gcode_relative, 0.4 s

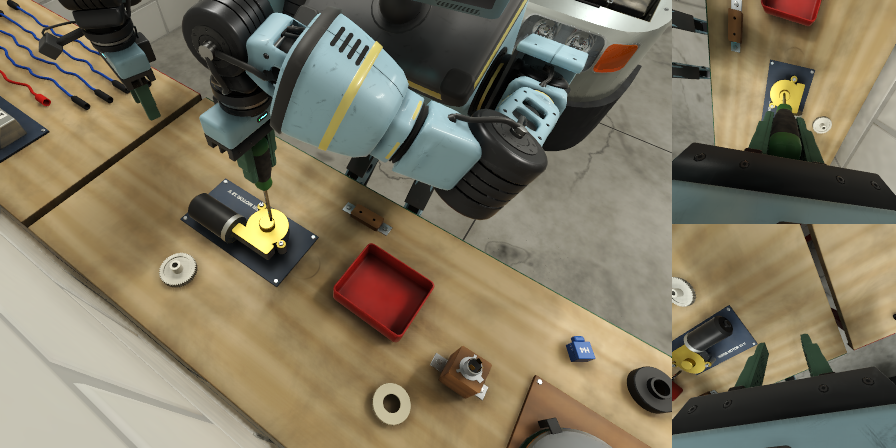R 471 -313 1025, 0 -1 -100, -26 -96 1, 46. L 485 -22 1069, 0 0 -100, 100 -2 0, 29. Base. Camera 727 269 1494, -45 -28 -85, -57 82 3

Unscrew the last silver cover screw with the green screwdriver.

T2 G91 G1 X7.5 Y14.4 Z-0.3 A0.4 B-0.2 C-49.5 S0.4
